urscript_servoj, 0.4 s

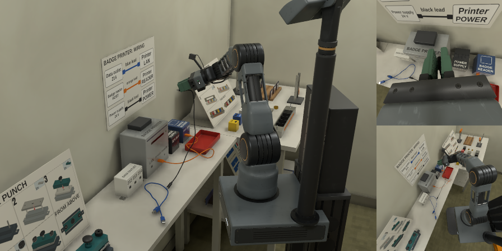R joints 82 26 94 75 64 68, 293 -502 351, 89 -15 -42, -17 -99 -1, 11. Torso joints 537. Base. Camera 390 1293 978, -6 -91 -41, -100 7 0
servoj([1.4342, 0.4507, 1.6446, 1.3129, 1.1094, 1.1810])
rq_move(226)
set_torso([0.537])
set_base([0.000, 0.000, 0.0000])

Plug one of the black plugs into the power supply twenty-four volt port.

servoj([1.4546, 0.5001, 1.6266, 1.3441, 1.0629, 1.1561])
rq_move(255)
set_base([0.000, 0.000, 0.0007])
